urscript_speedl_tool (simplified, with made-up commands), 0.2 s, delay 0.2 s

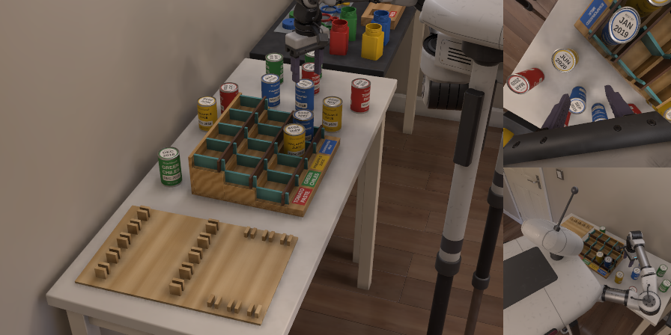R 117 900 1717, 0 100 -1, -81 0 -58, 64. Base. Camera 1056, -2 57 82, 100 3 0

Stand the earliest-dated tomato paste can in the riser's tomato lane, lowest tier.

speedl(in_tool([-0.163, -0.162, 0.011, -0.02, 0.02, -0.19]), a=5)
rq_move(106)
set_base([0.000, 0.000, 0.00])
